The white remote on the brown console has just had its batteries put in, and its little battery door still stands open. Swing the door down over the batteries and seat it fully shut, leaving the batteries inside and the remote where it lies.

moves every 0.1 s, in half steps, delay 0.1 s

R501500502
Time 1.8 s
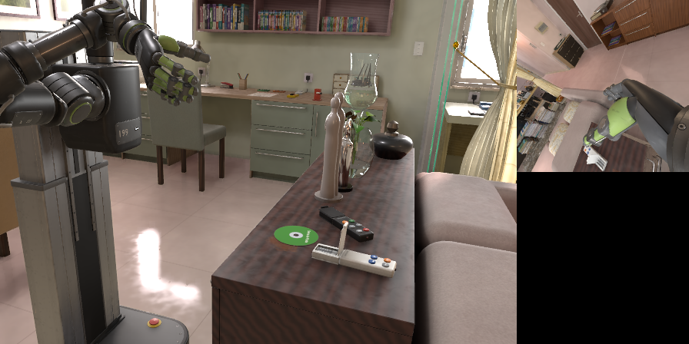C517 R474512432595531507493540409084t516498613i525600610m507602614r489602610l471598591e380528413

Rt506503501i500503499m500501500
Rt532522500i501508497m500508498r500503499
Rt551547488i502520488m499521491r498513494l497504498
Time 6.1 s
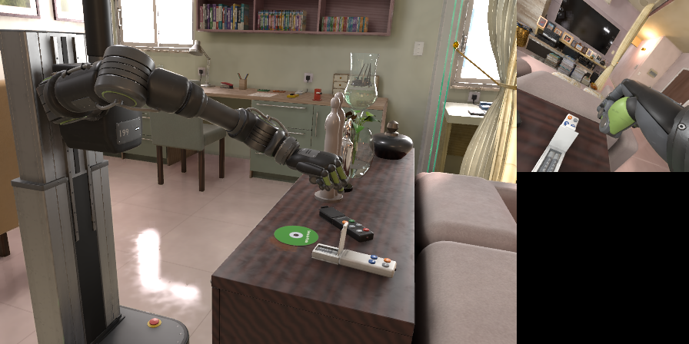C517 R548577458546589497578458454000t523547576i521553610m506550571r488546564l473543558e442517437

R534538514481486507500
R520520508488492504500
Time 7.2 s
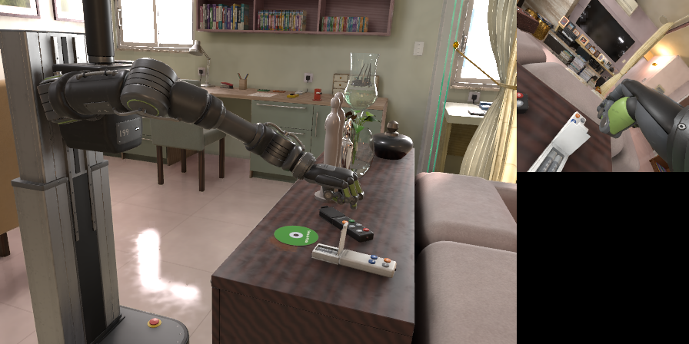C517 R555586461541590489585457469000t523547576i521553610m506550571r488546564l473543558e449522445

hold
hold
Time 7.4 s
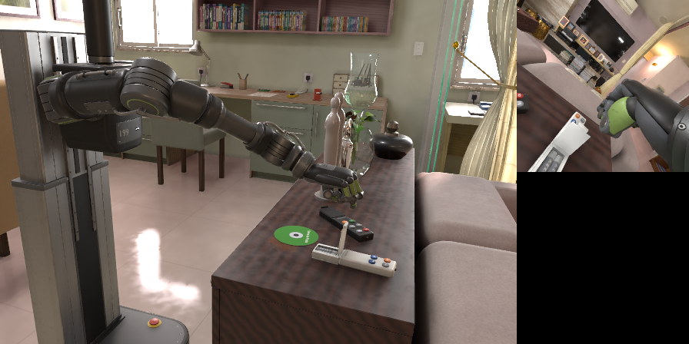C517 R555586461541590489585457469000t523547576i521553610m506550571r488546564l473543558e449522445

R502516499499500503500
R505532497
R506542499501498502500
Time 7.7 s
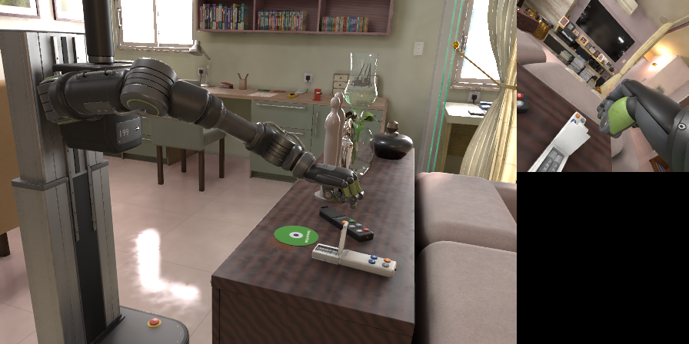C517 R555588461540591489585458469000t523547576i521553610m506550571r488546564l473543558e449524446

R504542500501498502500
R501538502501500502500
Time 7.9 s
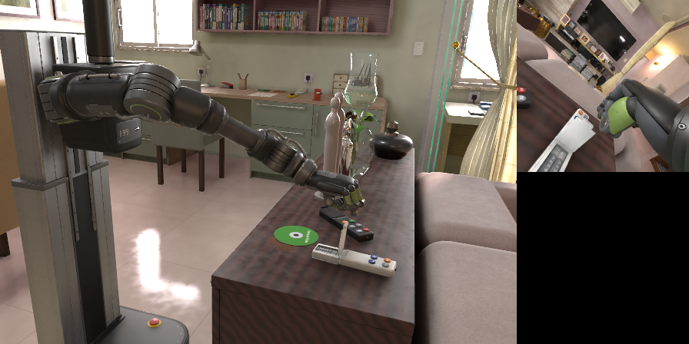C517 R556592461540591490586459469000t523547576i521553610m506550571r488546564l473543558e450527447

R496532504502500504500
R489520505503500505500
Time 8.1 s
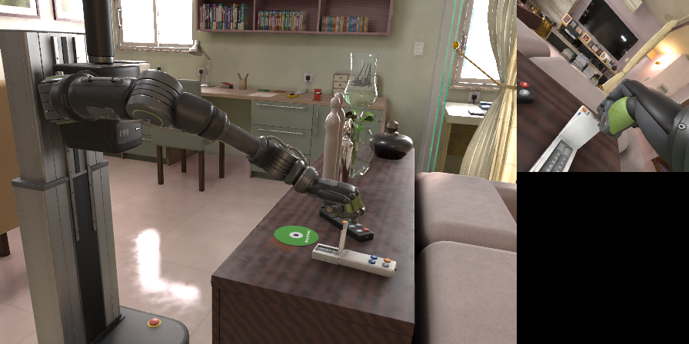C517 R556596461539592490586460469000t523547576i521553610m506550571r488546564l473543558e451529448

R482512509501500506500
R473506513501500506500
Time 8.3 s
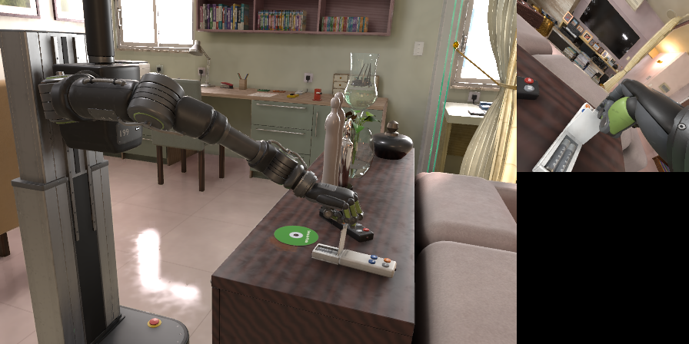C517 R555598461537592491587462469000t523547576i521553610m506550571r488546564l473543558e451529448

R464506518501500506500
R459512520503500505500
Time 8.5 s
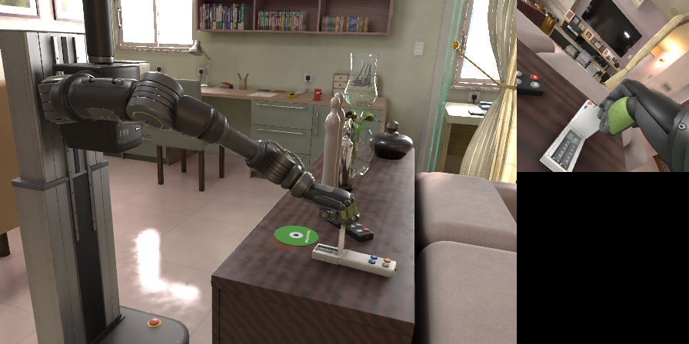C517 R552599462535593491588464469000t523547576i521553610m506550571r488546564l473543558e450527446

R453522523504500507500
R456532524502500508500
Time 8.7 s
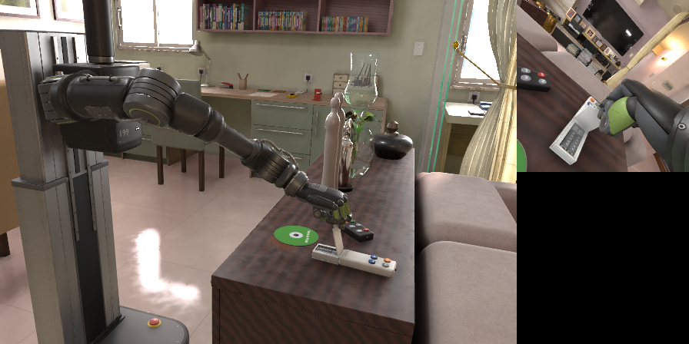C517 R548601465533594492589466468000t523547576i521553610m506550571r488546564l473543558e449527445

R461538521502500508500
R470544517503500505500
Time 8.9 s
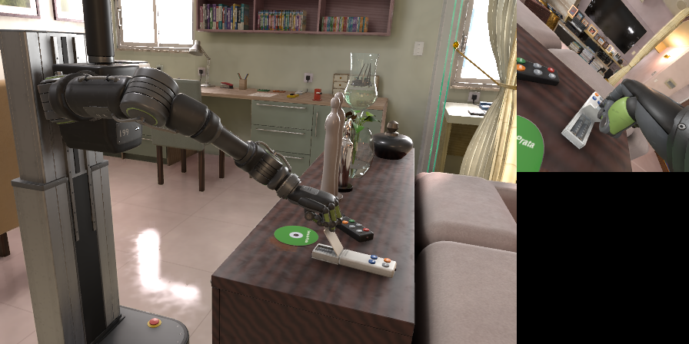C517 R543605467531595493589469468000t523547576i521553610m506550571r488546564l473543558e449527444

R477546512503500505500
R486540507
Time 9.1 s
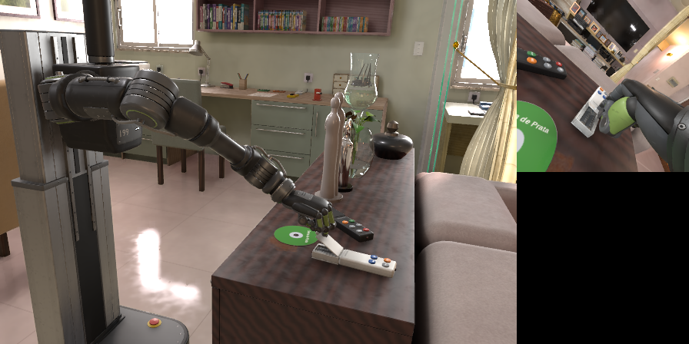C517 R541609468529596494590471468000t523547576i521553610m506550571r488546564l473543558e449529444

R494530505
R496526504
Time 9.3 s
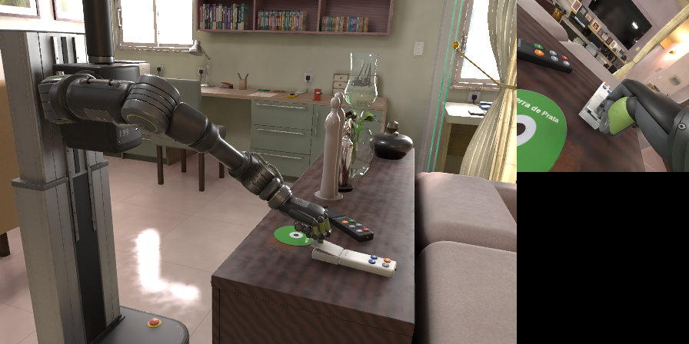C517 R539613469528596494590472467000t523547576i521553610m506550571r488546564l473543558e450531445

R497526504
R496532502
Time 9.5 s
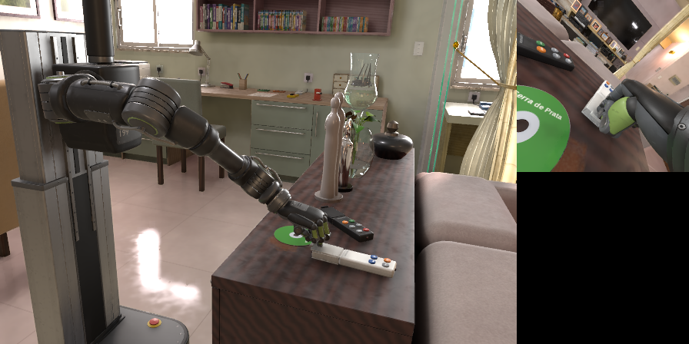C517 R539614469529596494590471467000t523547576i521553610m506550571r488546564l473543558e450532445

R496540502500498504500
R498546501
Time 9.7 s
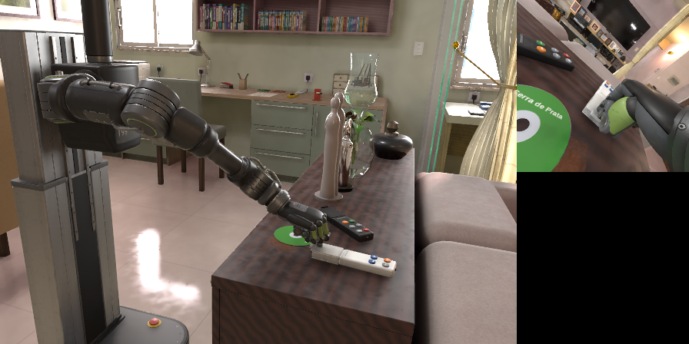C517 R539614469530595494590470467000t523547576i521553610m506550571r488546564l473543558e450533445

R498552501
hold
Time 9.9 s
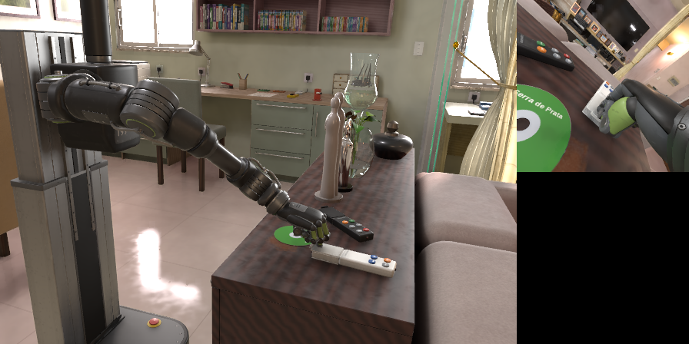C517 R540614469531595494589469468000t523546576i521553610m506550571r488546564l473543558e450533446

hold
R497536504
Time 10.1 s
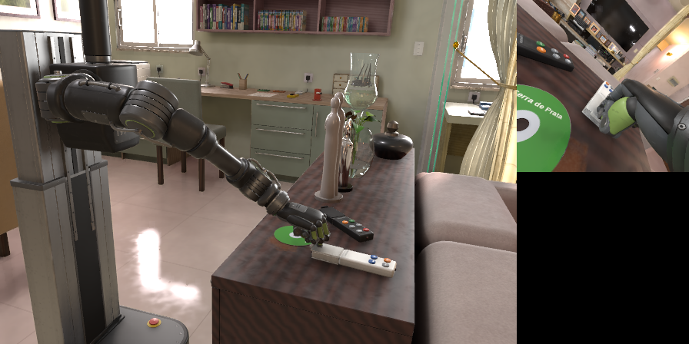C517 R540614469531595494589469468000t523546576i521552610m506550571r488546564l473543558e450534446

R497516504e497502495
R496486502
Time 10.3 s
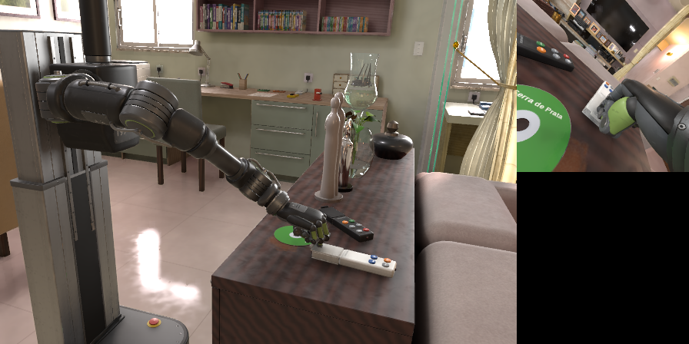C517 R539614469530595494590470468000t523546576i521553610m506550571r488546564l473543558e449533445

R496454502
R487420502
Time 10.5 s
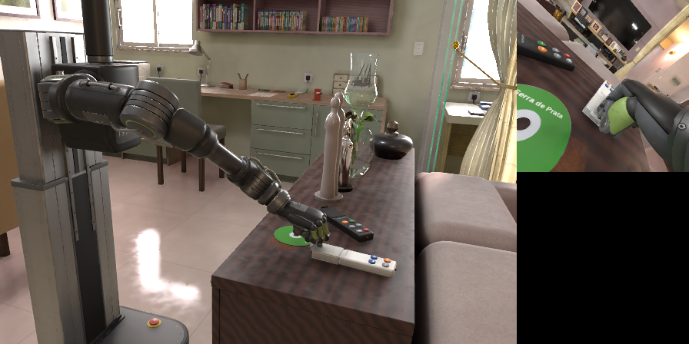C517 R539613469527596495591472468000t523546576i521554610m506550571r488546564l473543558e449530443

R470406503
R457414503
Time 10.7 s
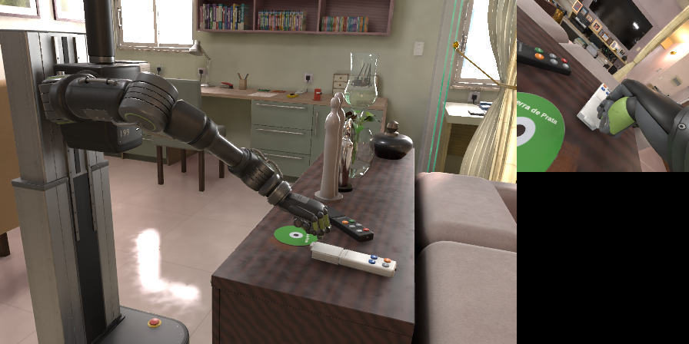C517 R538604469527596494591472468000t523546576i521553610m506550571r488546564l473543558e446523441

R454432502
R468460503
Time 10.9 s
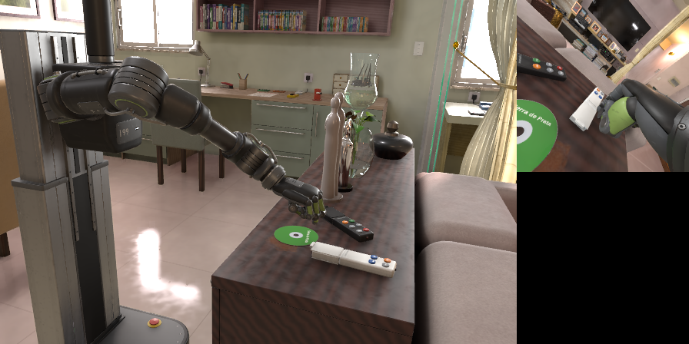C517 R533596469528596494591472468000t523546576i521553610m506550571r488546564l473543558e443518437

hold
hold
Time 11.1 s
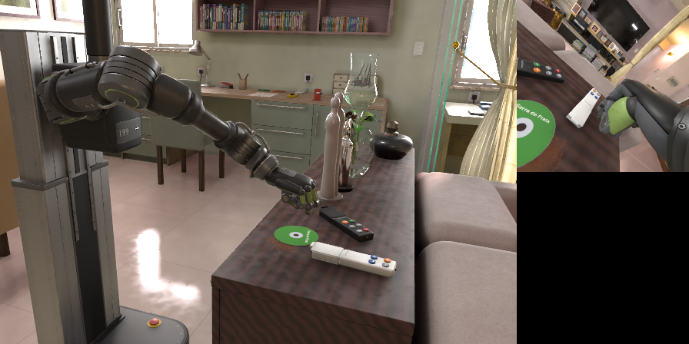C517 R531593469528596494591472468000t523546576i521553610m506550571r488546564l473543558e442517437

hold
hold
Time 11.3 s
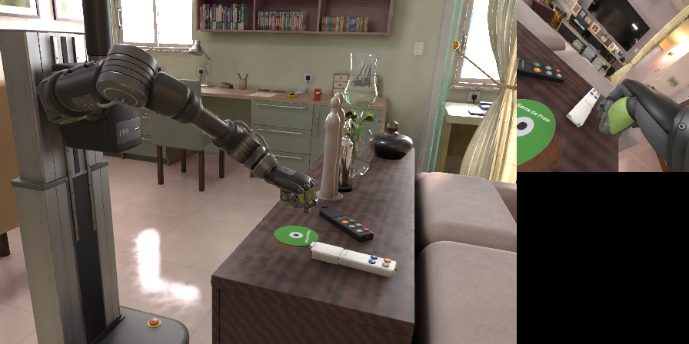C517 R530593469527596494591472468000t523546576i521553610m506550571r488546564l473543558e442516437

hold
hold
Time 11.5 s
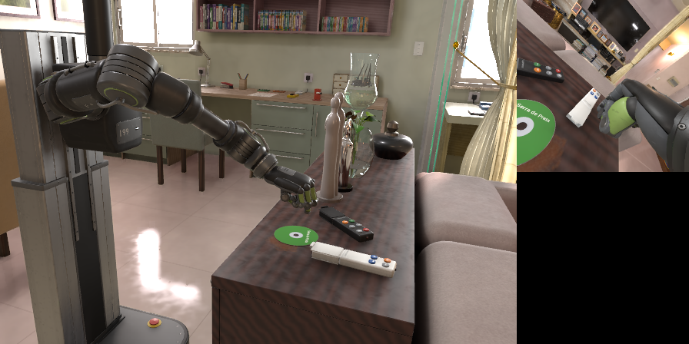C517 R530593469527596494591472468000t523546576i521553610m506550571r488546564l473543558e442516437

hold
hold
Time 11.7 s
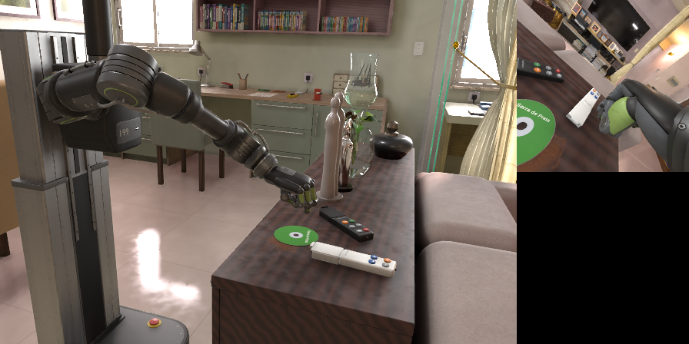C517 R530593469527596494591472468000t523546576i521553610m506550571r488546564l473543558e442516437

hold
hold
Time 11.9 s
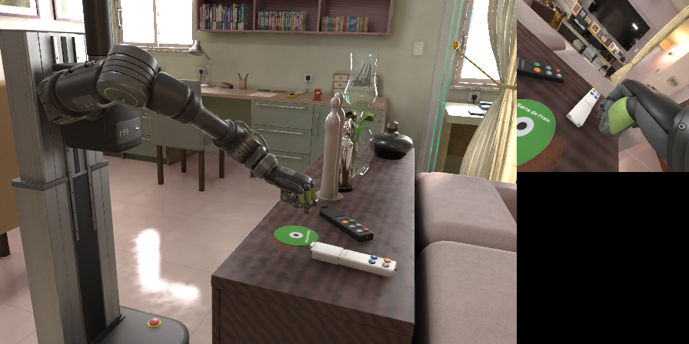C517 R530593469527596494591472468000t523546576i521553610m506550571r488546564l473543558e442516437

hold
hold
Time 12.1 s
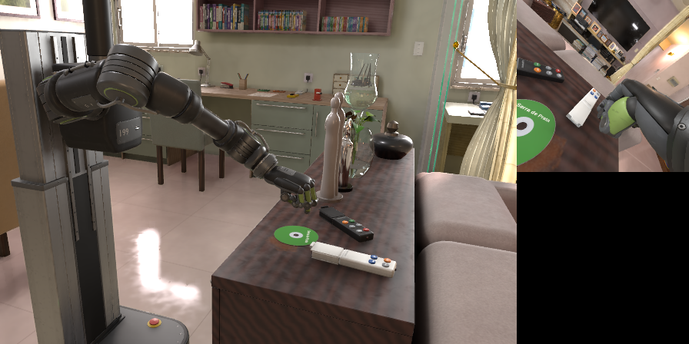C517 R530593469527596494591472468000t523546576i521553610m506550571r488546564l473543558e442516437

done
